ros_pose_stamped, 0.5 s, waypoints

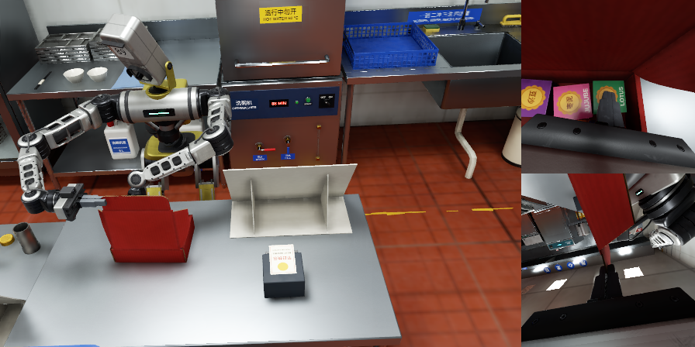R 568 -102 1056, 8 100 0, -100 8 0, 2. L 542 -71 852, 58 -19 -79, -30 -95 1, 0. Base. Camera 1526 370 1867, -79 0 -61, 3 100 -5
right_pose: {position: {x: 0.5678, y: -0.1015, z: 1.0558}, orientation: {x: -0.479, y: 0.521, z: 0.478, w: 0.520}}
right_gripper: {position: 0.0020}
left_pose: {position: {x: 0.5416, y: -0.0706, z: 0.8523}, orientation: {x: 0.936, y: -0.142, z: 0.317, w: 0.054}}
left_gripper: {position: 0.0000}
base: {forward: 0.0000, left: 0.0000, turn_left: 0.000}

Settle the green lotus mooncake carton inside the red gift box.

right_pose: {position: {x: 0.5679, y: -0.1023, z: 1.0566}, orientation: {x: -0.480, y: 0.521, z: 0.478, w: 0.519}}
right_gripper: {position: 0.0000}
left_pose: {position: {x: 0.5373, y: -0.0504, z: 0.8723}, orientation: {x: 0.938, y: -0.143, z: 0.311, w: 0.047}}
base: {forward: 0.0000, left: 0.0001, turn_left: 0.001}
